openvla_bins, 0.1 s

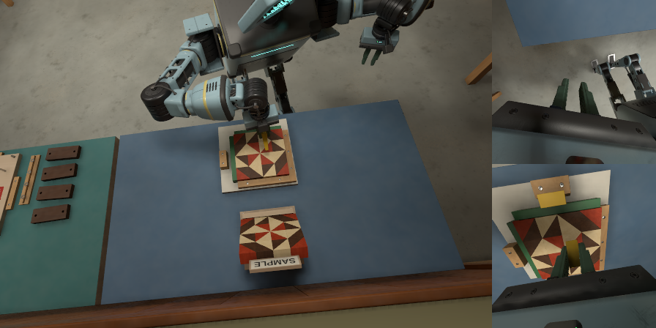R 65 -109 925, 18 44 88, 97 -24 -8, 19. L 457 -384 954, 8 39 92, -96 -20 17, 21. Base. Camera 937, -9 -38 -92

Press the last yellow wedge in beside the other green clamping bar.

116 132 127 145 127 127 0 128 128 128 128 128 128 49 128 128 128
